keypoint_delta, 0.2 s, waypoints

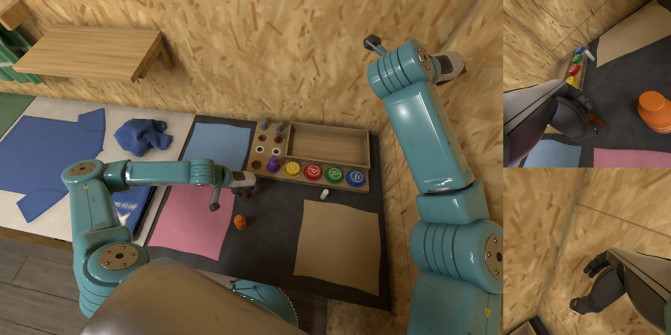R 352 378 404, 25 87 42, 93 -34 15, 58, tips 15 10 124, 21 83 126, 4 83 126. L -62 728 300, 0 100 0, -94 0 -35, 31, tips 15 -24 125, 22 -70 125, 4 -70 125. Base. Camera 781, -5 88 48, 100 6 0

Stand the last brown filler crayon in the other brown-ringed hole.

R500500500496502499504499501t500500500i500500500m499500500 L500503500504500502495500500t500500500i500500500m500500500 B499500500
